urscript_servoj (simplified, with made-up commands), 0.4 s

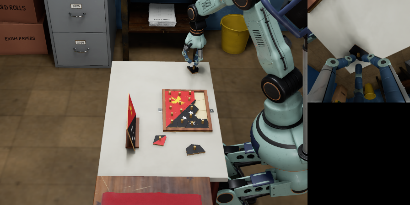R joints 52 14 112 15 47 0, 288 -335 54, 0 0 -100, 48 -88 0, 18, tips 0 -17 147, 15 8 147, -15 8 146. Torso joints 22. Base. Camera 486 1253 1178, -1 -75 -66, -100 0 1
servoj([0.9018, 0.2375, 1.9556, 0.2657, 0.8138, -0.0009])
rq_move(223)
set_thumb([0.000, -0.017, 0.147])
set_index([0.015, 0.008, 0.147])
set_middle([-0.015, 0.008, 0.146])
set_torso([0.022])
set_base([0.000, 0.000, 0.0000])

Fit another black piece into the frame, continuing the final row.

servoj([0.8982, 0.2493, 1.9657, 0.2703, 0.7913, -0.0074])
rq_move(222)
set_index([0.015, 0.009, 0.147])
set_middle([-0.015, 0.008, 0.147])
set_base([0.000, 0.000, -0.0001])
